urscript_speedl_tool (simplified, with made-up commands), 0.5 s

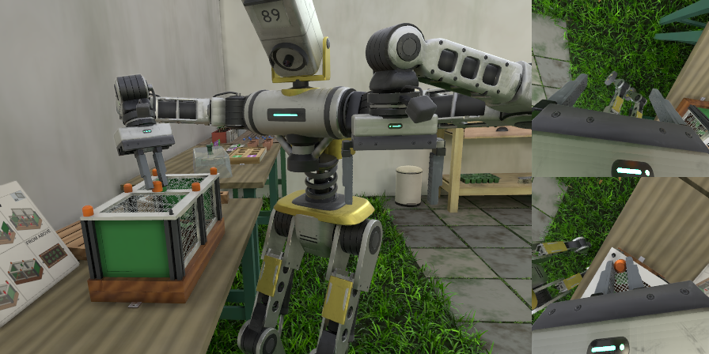R -241 183 760, 23 93 -29, -78 0 -63, 21. L 179 165 533, 0 100 0, -99 0 15, 110. Base. Camera 457, -1 23 97, 100 5 0

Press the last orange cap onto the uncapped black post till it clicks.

right: speedl(in_tool([0.012, -0.028, 0.056, 0.00, 0.00, 0.00]), a=5)
right: rq_move(255)
left: speedl(in_tool([0.000, 0.000, 0.000, 0.00, 0.00, 0.00]), a=5)
left: rq_move(0)
set_base([0.000, 0.000, 0.000])
